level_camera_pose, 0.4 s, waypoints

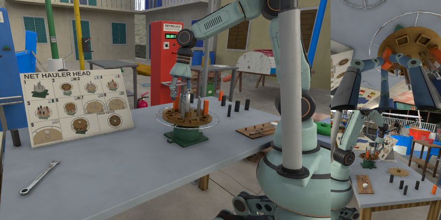R 55 238 911, -14 98 -14, 52 -4 -85, 20, tips 0 -14 143, 18 6 146, -19 7 145. Base. Camera 403, 1 31 95, 100 -2 0
R514560478486598486552496415020t500500500i500500500m500500500 B500500500

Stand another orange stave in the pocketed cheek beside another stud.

R514560478486598486552496415024t500498500i501501500m499501500
